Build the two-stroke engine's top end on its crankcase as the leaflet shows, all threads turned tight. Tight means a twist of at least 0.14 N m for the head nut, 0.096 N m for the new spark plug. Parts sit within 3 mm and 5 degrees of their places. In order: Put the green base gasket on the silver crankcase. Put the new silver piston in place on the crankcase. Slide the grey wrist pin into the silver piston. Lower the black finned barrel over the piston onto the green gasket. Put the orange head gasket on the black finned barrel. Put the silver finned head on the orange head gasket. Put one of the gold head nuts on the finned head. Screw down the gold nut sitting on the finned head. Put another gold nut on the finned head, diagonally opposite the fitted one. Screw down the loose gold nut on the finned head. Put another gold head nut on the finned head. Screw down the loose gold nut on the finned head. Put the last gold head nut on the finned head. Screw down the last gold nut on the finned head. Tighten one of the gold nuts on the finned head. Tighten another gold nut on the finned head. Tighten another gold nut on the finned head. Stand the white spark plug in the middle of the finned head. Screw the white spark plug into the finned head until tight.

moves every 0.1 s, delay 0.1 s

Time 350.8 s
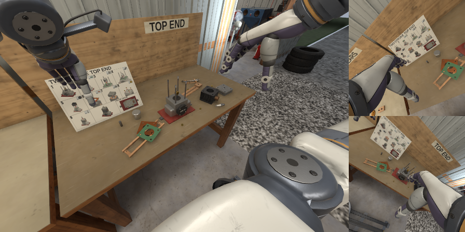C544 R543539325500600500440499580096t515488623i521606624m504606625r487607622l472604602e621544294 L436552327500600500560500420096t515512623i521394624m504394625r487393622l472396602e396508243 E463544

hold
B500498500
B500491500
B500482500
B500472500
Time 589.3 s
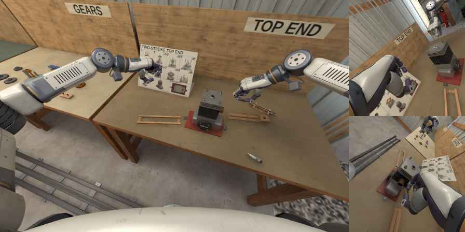C551 R570601356499600500402499519003t518534606i518558608m506545565r490542558l478541552e625548283 L478586377545587522423550461010t518471606i518435608m506456574r490460566l479461559e385562296 E500550

R433489507500472501500e460492547
R436489506500473501500
R444491506500477500500
R457497504500482500500
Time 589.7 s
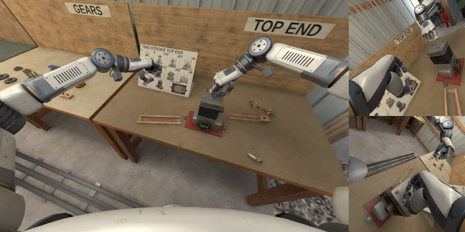C551 R547597359498600500401498484003t518534606i518558608m506545565r490542558l478541552e613546297 L478586377545587522423550461010t518471606i518435608m506456574r490460566l479461559e385562296 E500550

R473504503500488500500
R488511501
R497512500
R501507500
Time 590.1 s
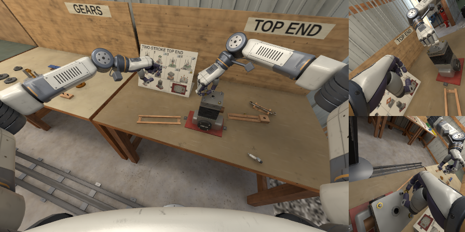C551 R534598360499600499406499465003t518534606i518558608m506545565r490542558l478541552e602548306 L478586377545587522423550461010t518471606i518435608m506456574r490460566l479461559e385562296 E500550

R501502500
hold
hold
hold
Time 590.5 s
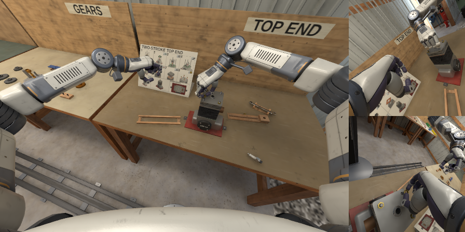C551 R534600360498600499406498466003t518534606i518558608m506545565r490542558l478541552e602548306 L478586377545587522423550461010t518471606i518435608m506456574r490460566l479461559e385562296 E500550

hold
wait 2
R500503500
R500506499
hold
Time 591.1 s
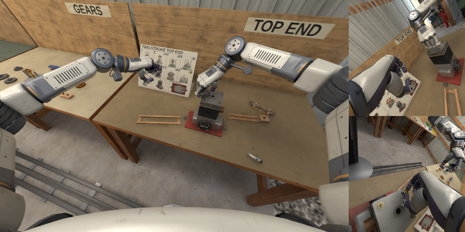C551 R534601360498600499406498466003t518534606i518558608m506545565r490542558l478541552e602549306 L478586377545587522423550461010t518471606i518435608m506456574r490460566l479461559e385562296 E500550

hold
hold
R500500500
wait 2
R500501501e500497499
R500502501 Le500499500
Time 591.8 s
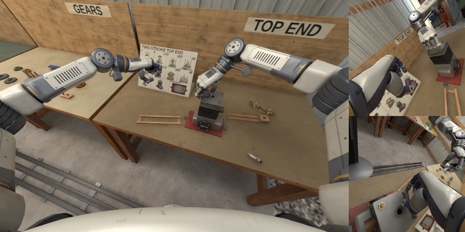C551 R534602360498600499406498466003t518534606i518558608m506545565r490542558l478541552e602549306 L478586377545587522423550461010t518471606i518435608m506456574r490460566l479461559e385562296 E500550

R500503501
R500504500
R500504499
R500502500
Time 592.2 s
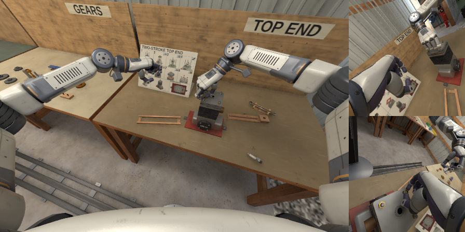C551 R534603360499600499406498466003t518534606i518558608m506545565r490542558l478541552e602549306 L478586377545587522423550461010t518471606i518435608m506456574r490460566l479461559e385562296 E500550

hold
hold
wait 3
R500501500
R500502500t500501499
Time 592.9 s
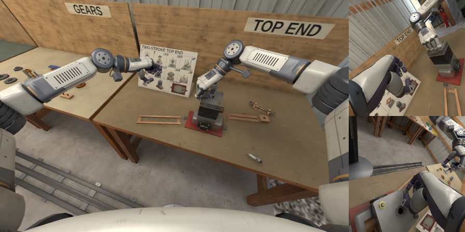C551 R534604360498600499406498466003t518534606i518558608m506545565r490542558l478541552e602549306 L478586377545587522423550461010t518471606i518435608m506456574r490460566l479461559e385562296 E500550

R500502500t500501500i500499500
R500501500t500499500i500501500
Rt500496502i500503500
Rt500494501i499505499
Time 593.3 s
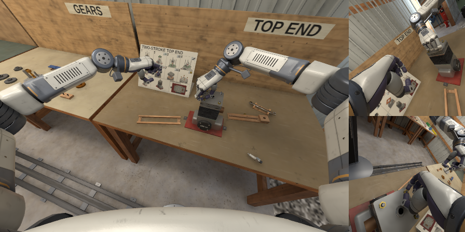C551 R534604360498600499406498466003t518534606i518558608m506545565r490542558l478541552e602550306 L478586377545587522423550461010t518471606i518435608m506456574r490460566l479461559e385562296 E500550

Rt500494500i499507500m500499504r500500502l500499503
Rt500498499i499505500m500499507
Rm500499507r500499506
Rm500500505l500500502
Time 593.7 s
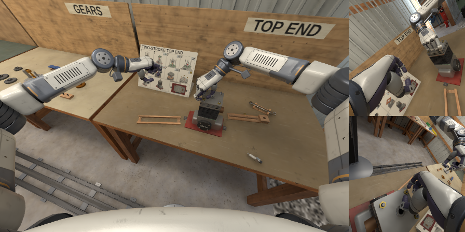C551 R534604360498600499406498466012t518527607i517565608m506544568r490542559l478540554e602550306 L478586377545587522423550461010t518471606i518435608m506456574r490460566l479461559e385562296 E500550

R500501500500500499500m500500503r500500503
R500501500501500498500r500500502l500500502
Rr500500502
Rl500500502
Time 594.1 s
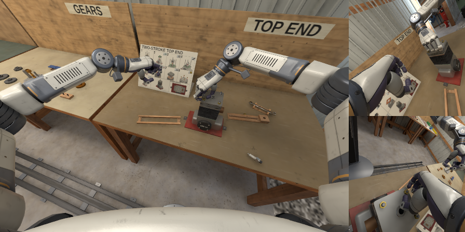C551 R534605360500600500406500466012t518528606i517566608m506543574r490541564l478540557e602549306 L478586377545587522423550461010t518471606i518435608m506456574r490460566l479461559e385562296 E500550

Rr500499501
Rr500499501l501500501
hold
Rl501499501
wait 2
Rt500505500i501495500
hold
Ri501495500
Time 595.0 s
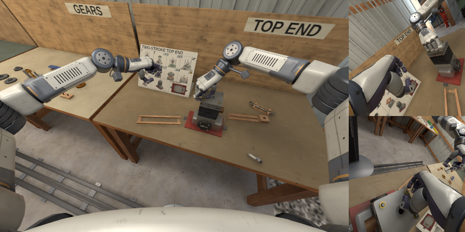C551 R534605360500600500406500466008t518530606i518564608m506543574r490540566l479539559e602549306 L478586377545587522423550461010t518471606i518435608m506456574r490460566l479461559e385562296 E500550

Ri500495500
Rt500501500i500495500
Rt500502500i501495500
Rt500499499i500499499
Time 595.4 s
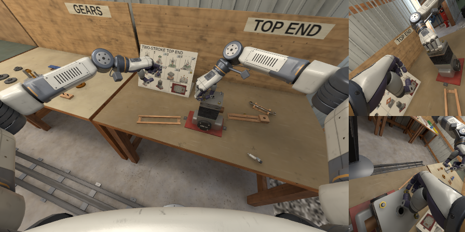C551 R534604360500600500406500466003t518533607i519558609m506544574r490540566l479539559e602549306 L478586377545587522423550461010t518471606i518435608m506456574r490460566l479461559e385562296 E500550

Rt500502498i500496497m500500498r500501498l500500499
R500501500t501505497i501494496m500500497r500500497l500500497
Rt501506497m500500497l501500497
R500500500500512500500t501507497i502492496m500500497r500500497
R501500500500534500500m500500497r500500497l501501498
R502500500500549500500m500500497l500500498e532485474
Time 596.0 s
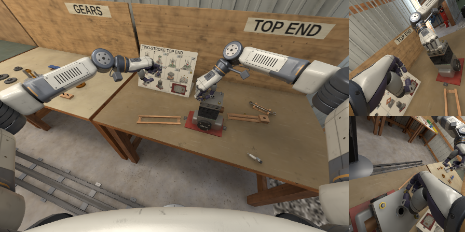C551 R534605360501600500403501477002t518534606i519558608m506544570r490540562l479539556e606548303 L478586377545587522423550461010t518471606i518435608m506456574r490460566l479461559e385562296 E500550

R502500499500550501500m500500497r500500497l500500498e526476476
R502501499500546500500m500500497l500500498
R501501499500540500500e507468487
R501501499500536500500m500500497r500501497l500501498
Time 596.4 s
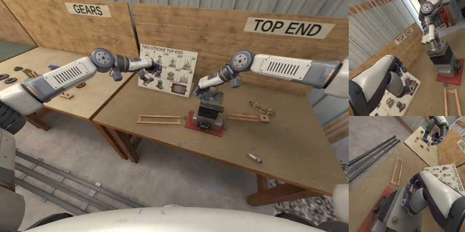C551 R534604360501600500410501543002t518534606i520558608m506544566r490540559l479540553e614538295 L478586377545587522423550461010t518471606i518435608m506456574r490460566l479461559e385562296 E500550

R501501498500533500500e497474495
R500501498500533500500e498488498
R500501497500534500500m500501499r499501499l500501499e500504501
R500501498500536500500e499514505
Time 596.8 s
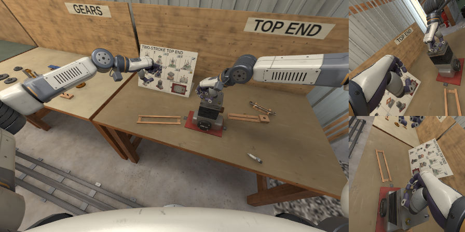C551 R535604360500600499440500580002t517534606i519558608m506544564r490541557l479541552e613532294 L478586377545587522423550461010t518471606i518435608m506456574r490460566l479461559e385562296 E500550

R500501498500539499500
R500501498500546499500t501506498r500502499
R499501498500552499500
R499501498500556499500e461495528
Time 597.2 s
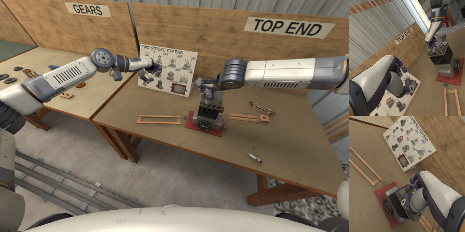C551 R535604359499600499486501599002t518535605i519558608m506545563r490542556l478542551e610534297 L478586377545587522423550461010t518471606i518435608m506456574r490460566l479461559e385561296 E500550

R499501498500559499500
R499501499500559498500e450500529
R498501499500560498500
R498501499499559499500e452506522
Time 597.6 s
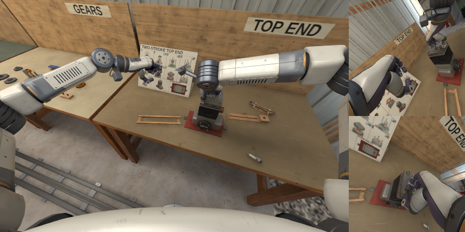C551 R535604359499600500570500572002t517534606i520558608m506545563r490543556l478542551e589534311 L478586377545587523423550461010t518471606i518435608m506456574r490460566l479461559e385562296 E500550

R498501499499559499500e452495516 L500500501
R498501499499560499500e451487511
R498501500500558499500e456488507
R498500501500545500500
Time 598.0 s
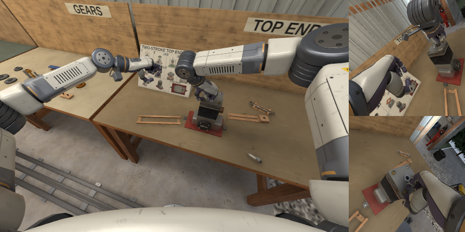C551 R534605358500600500600500497002t517534606i520558608m506545563r490543556l478542551e571531315 L478586377545587522423550461010t518471606i518435608m506456574r490460566l479461559e385562296 E500550

R499500501499530500500e484504504
R499500501499521500500
R499500501499518500500
R498501500499518500500t503506497e486493500
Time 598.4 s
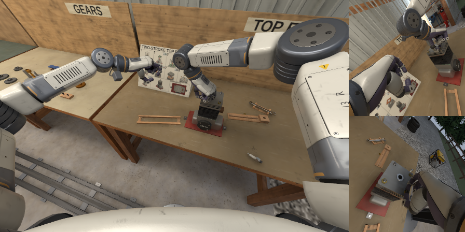C551 R534605358500600500591500459002t517534606i520558608m506545563r490543556l478542551e567532317 L478586377545587523423550461010t518471606i518435608m506456574r490460566l479461559e385562296 E500550

R499501500499518500500e473476496
R499500501500515500500t501504499i500495498e470474495
R500500502501509500500t499501500i500499500
Rt499498500i500502500
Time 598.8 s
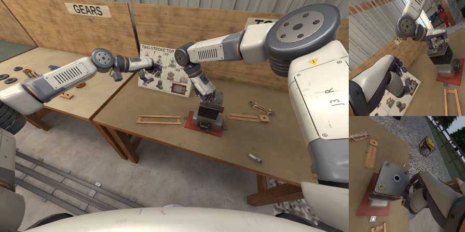C551 R534605358500600500577500437002t518534606i519558608m506545563r490543556l478542551e558525315 L478586377545587522423550461010t518471606i518435608m506456574r490460566l479461559e385562296 E500550

Rt499495501i500504500
Rt500493501i500507499m500500502r500499501l500499501
Rt500495500i499506499m500499506r500499502l501498503
R499499499t500499500i499503500m500500506r500498506l501498505
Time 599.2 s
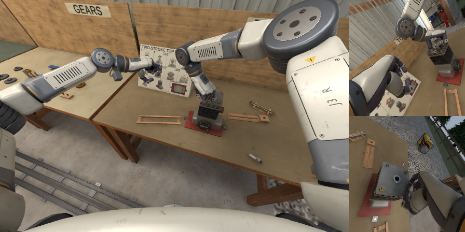C551 R534605359500600500577500436011t517529607i519564608m506545564r490542556l478541551e558525315 L478586377545587522423550461010t518471606i518435608m506456574r490460566l479461559e385562296 E500550

Rm500500506r500499504
R501499500499491500500i499500500m500500505e503500500
R502499500499470500500m500499504r500498503l500500502e513497498
R501498499500451500500m500499503r500498503e523491495
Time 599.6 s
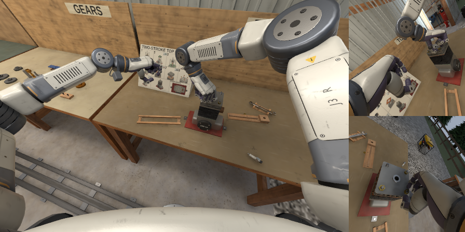C551 R534605359500600500583500444011t517529607i518565608m506544572r490541561l479539556e560524315 L478586377545587522423550461010t518471606i518435608m506456574r490460566l479461559e385562296 E500550

R501497499500442500500r500499503l500500502e531492494
R501498500500440500500m500500501r500500502l500500502
R501500501500441500500
R501500502501440500500r500501501
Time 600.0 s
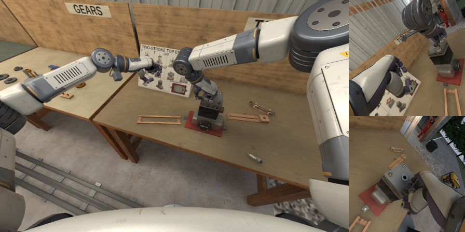C551 R535604359500600499599500510011t517529607i518566608m506543574r490539564l478539558e570522313 L478586377545587522423550461010t518471606i518435608m506456574r490460566l479461559e385562296 E500550

R501500501500441500500r500501501e546497484
R501500500500441500500
R502500501500441501500
R501501501500441501500e556518476
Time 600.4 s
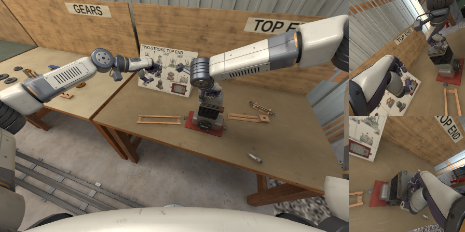C551 R535604359500600500549500587011t517529607i518566608m506543574r490540566l478539559e594520304 L478586377545587522423550461010t518471606i518435608m506456574r490460566l479461559e385562296 E500550

R501501501500444501500
R501501502500447501500
R500500503501455501500
R500501502500463501500
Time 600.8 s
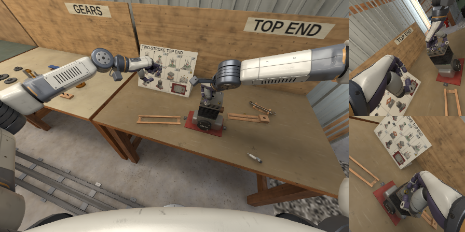C551 R534604359500600499481501598011t517529607i518566608m506543574r490540566l478539559e607526297 L478586377545587522423550461010t518471606i518435608m506456574r490460566l479461559e385562296 E500550

R500501502500467500500
R500500502500467500500
R500500502500467500500e512530499
R500500501500467501500e511543502
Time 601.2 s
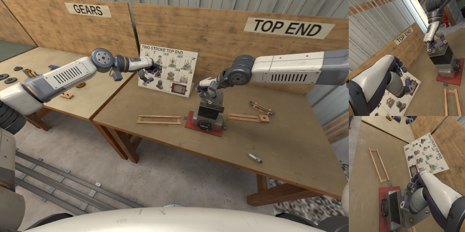C551 R534604360501600500436501577011t517529607i518566608m506543574r490540566l478539559e612529294 L478586377545587523423550461010t518471606i518435608m506456574r490460566l479461559e385562296 E500550

R500501500500466500500e506548505
R499501500500460500500e497549510
R499502500500454500500e486549516 Le500499500
R499502500500448500500
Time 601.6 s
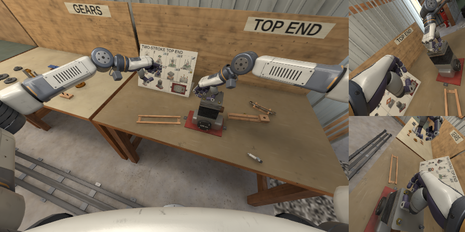C551 R534604360501600499404501529011t517529607i518566608m506543574r490540566l478539559e613553298 L478586377544587523423550461010t518471606i518435608m506456574r490460566l479461559e385561296 E500550

R498502501501444500500
R497501500500453501500t500505500i500495500
R498500500500476500500
Ri500495500
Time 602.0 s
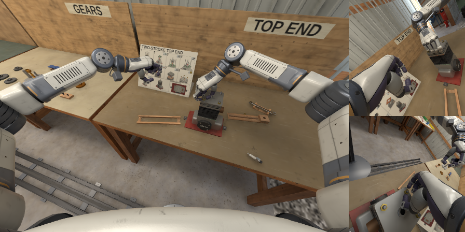C551 R534605360499600500406499467009t517530607i518565608m506543574r490540566l478539559e602558305 L478586377545587522423550461010t518471606i518435608m506456574r490460566l479461559e385561296 E500550

Rt500498500i501495500
R500500499500500500500i501495500
Ri501495500
Rt500501499i500499499
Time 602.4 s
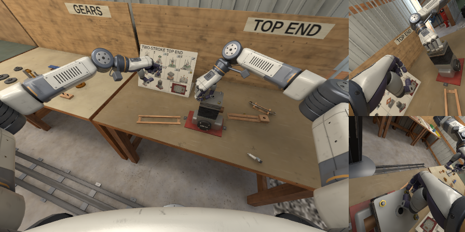C551 R533605360500600500408500461005t517530607i519558608m506543574r490540566l478539559e601558307 L478586377545587523423550461010t518471606i518435608m506456574r490460566l479461559e385562296 E500550

Rt500505498i500497498m500500498r500500498l501500499
Rt501508497i501495496m500500497r500500497l501500497
Rt501507497m500500497
Rt501507497i502492496m500500497r500500497
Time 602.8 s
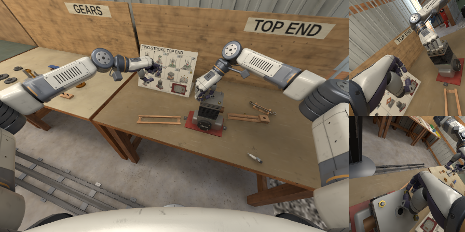C551 R534605360500600500408500461003t517533606i519557607m507543572r490540564l479539558e601558307 L478586377545587522423550461010t518471606i518435608m506456574r490460566l479461559e385561296 E500550

Rm500500497r500500497l501500498
Rm500500497l501501498
Rm500500497r500500497l500501498
Rm500500497l500500498
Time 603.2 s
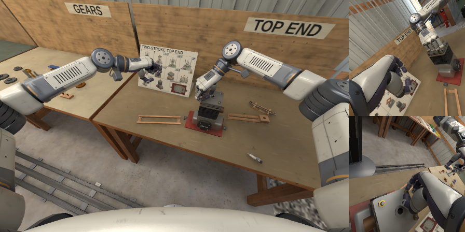C551 R534605360500600500408500461002t518533606i520557608m507543569r490540561l479540555e601558307 L478586377545587522423550461010t518471606i518435608m506456574r490460566l479461559e385561296 E500550

R500500500500503500500m500500497r500501497l500500498
R501501500500523500500
R502501500500544499500m500501498l500501498e533494477
R502501500500552500500i500492496m500501498r499501499
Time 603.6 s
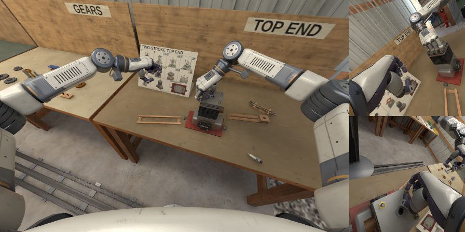C551 R534605360500600500402500481002t518534606i520557608m507543565r491541558l479540552e608557302 L478586377545587522423550461010t518471606i518435608m506456574r490460566l479461559e385562296 E500550

R502501499501551500500e530481476
R502501499501548501500
R501501499500543501500m500501499r500501499l500501500
R501501499500541501500
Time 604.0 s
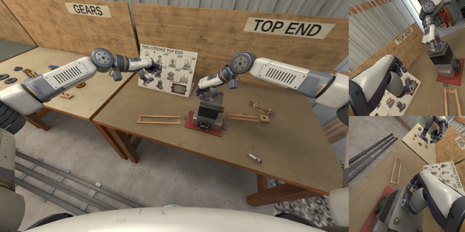C551 R534605360501600500409501542002t518534606i518557608m507544563r490542557l479541551e615552295 L478586377545587523423550461010t518471606i518435608m506456574r490460566l479461559e385562296 E500550

R501501499500541500500e503495497
R501501498500543500500
R501501498500544500500
R500501498500549499500
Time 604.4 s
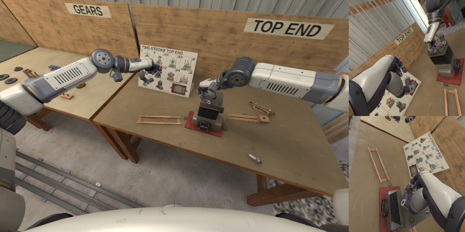C551 R535606360500600500454500589003t518534606i518558608m507545563r490542556l478542551e616550294 L478587377545587522423550461010t518471606i518435608m506456574r490460566l479461559e385562296 E500550

R500501498500554499500e473497524
R500501498500557499500
R499501498500559499500
R499501498500561499500e452501531
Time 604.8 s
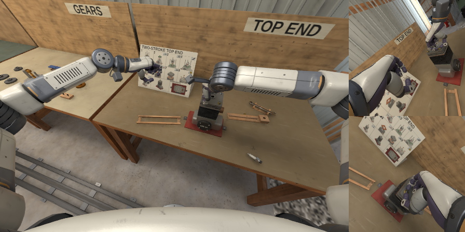C551 R535605359499600500518500598003t518534606i518558608m507545563r490542556l478542551e608548302 L478586377545587522423550461010t518471606i518435608m506456574r490460566l479461559e385562296 E500550

R498501498500561499500e449490528
R498501498500560499500e446472523
R498501498499560499500e446459516
R498501499499560499500e445460511
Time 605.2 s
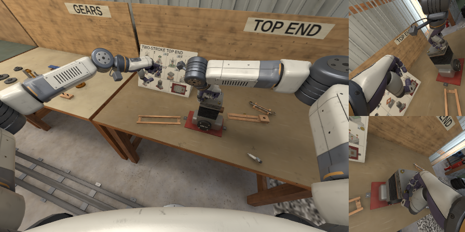C551 R535605359499600500590501543003t518534606i518558608m507545563r490542556l478542551e583539314 L478586377544587522423550461010t518471606i518435608m506456574r490460566l479461559e385562296 E500550

R498500500500561499500e450471507
R498500500500551499500
R498500501500537500500e481503504
R499500500500528500500e486502503
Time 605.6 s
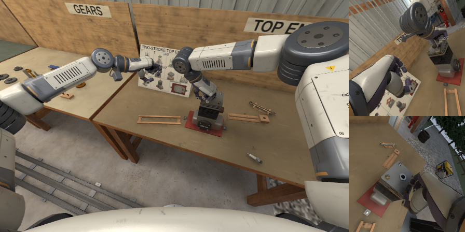C551 R534605358500600500595500468003t518534606i518558608m507545563r490542556l478542551e569534317 L478586377545587523423550461010t518471606i518435608m506456574r490460566l479461559e385562296 E500550

R498501500500525500500e476482498
R499500500499524500500t500504498i501493496e465469495
R499499501500516500500t500501500i500498500e473475494
Rt500499501i500502501
